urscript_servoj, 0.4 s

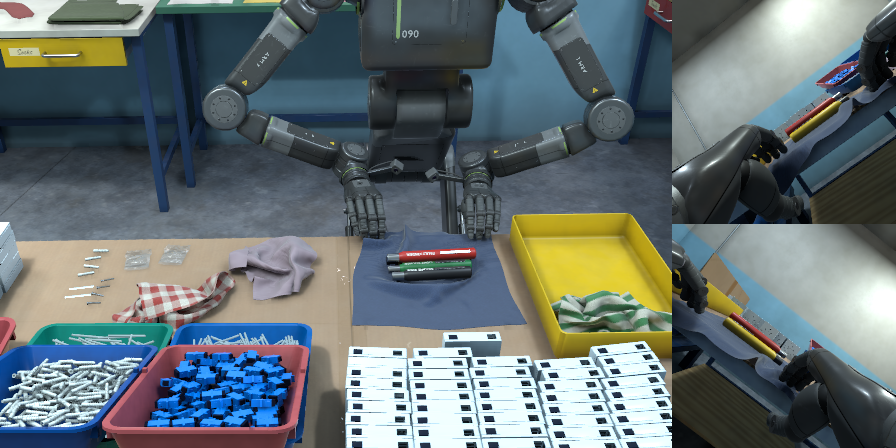R joints 20 46 -93 114 -67 -75 110, 326 -126 -8, 67 10 -74, 73 11 68, 45, tips 15 17 124, 21 76 125, 4 77 126, -12 77 121, -27 79 110. L joints 29 34 -106 105 -69 -87 113, 327 76 -13, 75 -11 -65, -65 8 -76, 62, tips 15 -8 124, 21 -85 126, 4 -85 125, -12 -85 122, -28 -88 109. Torso joints 296. Base. Camera 1562 -225 808, -85 1 -53, 2 100 -1
servoj([0.3576, 0.7958, -1.6264, 1.9881, -1.1730, -1.3057, 1.9117]) # right
rq_move(136) # right
set_thumb([0.015, 0.017, 0.124]) # right
set_index([0.021, 0.076, 0.125]) # right
set_middle([0.004, 0.077, 0.126]) # right
set_ring([-0.012, 0.077, 0.121]) # right
set_little([-0.027, 0.079, 0.110]) # right
servoj([0.5028, 0.5962, -1.8571, 1.8411, -1.1970, -1.5270, 1.9746]) # left
rq_move(91) # left
set_thumb([0.015, -0.008, 0.124]) # left
set_index([0.021, -0.085, 0.126]) # left
set_middle([0.004, -0.085, 0.125]) # left
set_ring([-0.012, -0.085, 0.122]) # left
set_little([-0.028, -0.088, 0.109]) # left
set_torso([0.296])
set_base([0.000, 0.000, 0.0000])

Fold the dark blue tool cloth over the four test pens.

servoj([0.3587, 0.7956, -1.6251, 1.9873, -1.1650, -1.3031, 1.9107]) # right
rq_move(139) # right
set_middle([0.005, 0.075, 0.126]) # right
set_ring([-0.012, 0.077, 0.122]) # right
servoj([0.5127, 0.5913, -1.8479, 1.8240, -1.1974, -1.5146, 1.9820]) # left
rq_move(90) # left
set_middle([0.004, -0.084, 0.125]) # left
set_ring([-0.012, -0.086, 0.122]) # left
set_little([-0.028, -0.088, 0.110]) # left
set_base([0.000, 0.000, 0.0001])
